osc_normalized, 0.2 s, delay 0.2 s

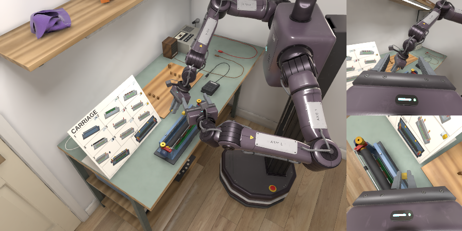R 561 147 122, 37 32 -87, 58 -81 -5, 14. L 443 275 337, 36 -93 -9, -93 -36 0, 80. Base. Camera 394 983 1032, 13 -65 -75, -99 -14 -5

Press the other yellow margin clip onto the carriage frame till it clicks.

[0.034, 0.212, 0.008, 0.035, -0.066, 0.211, 1.00, 0.000, 0.000, 0.000, 0.000, 0.000, 0.000, -0.45, 0.000, 0.000, 0.000]
